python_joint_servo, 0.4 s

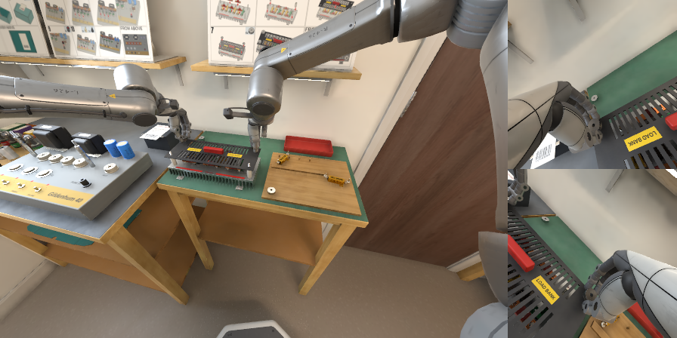R joints 125 45 -115 98 -92 53 -98, 633 -53 98, 0 -1 -100, 100 -5 0, 17, tips 16 34 134, 26 68 136, 6 68 135, -11 45 61. L joints 104 67 -102 109 74 -49 61, 716 211 98, 0 0 -100, -98 21 0, 17, tips 16 -36 134, 26 -69 135, 7 -69 135, -11 -45 61. Torso joints 563. Base. Head -5 41. Camera 140 -6 421, 75 -6 -65, -8 -100 0
right.servo_j([2.182, 0.790, -2.010, 1.704, -1.608, 0.926, -1.716])
right.gripper.move(0.017)
right.move_thumb(0.016, 0.034, 0.134)
right.move_index(0.026, 0.068, 0.136)
right.move_middle(0.006, 0.068, 0.135)
right.move_ring(-0.011, 0.045, 0.061)
left.servo_j([1.817, 1.165, -1.777, 1.896, 1.291, -0.851, 1.073])
left.gripper.move(0.017)
left.move_thumb(0.016, -0.036, 0.134)
left.move_index(0.026, -0.069, 0.135)
left.move_middle(0.007, -0.069, 0.135)
left.move_ring(-0.011, -0.045, 0.061)
torso.move(0.563)
base.move(0.000, 0.000, 0.000)
head.move(-0.082, 0.708)

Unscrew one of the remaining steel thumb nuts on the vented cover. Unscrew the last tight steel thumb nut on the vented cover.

right.servo_j([2.001, 0.964, -1.874, 1.693, -1.425, 0.676, -2.555])
right.gripper.move(0.002)
right.move_thumb(0.016, 0.042, 0.132)
right.move_index(0.025, 0.063, 0.134)
right.move_middle(0.006, 0.064, 0.134)
right.move_ring(-0.011, 0.046, 0.061)
left.servo_j([1.880, 1.002, -1.809, 1.868, 1.255, -1.324, 1.856])
left.gripper.move(0.003)
left.move_thumb(0.017, -0.043, 0.132)
left.move_index(0.025, -0.066, 0.134)
left.move_middle(0.007, -0.065, 0.134)
left.move_ring(-0.011, -0.046, 0.060)
